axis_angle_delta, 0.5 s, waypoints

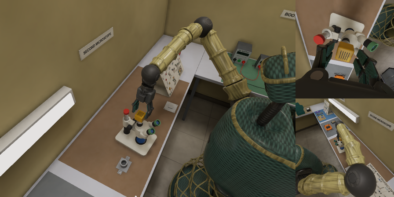R 588 81 283, 4 22 -97, -99 10 -2, 67. Base. Camera 362 644 1020, 23 -65 -72, -91 -40 7

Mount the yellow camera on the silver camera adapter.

position: -0.3 -2.0 8.6; rotation: 0.85 -0.19 -0.50 0.1; gripper: 11.2
base: 0.0 0.0 0.0
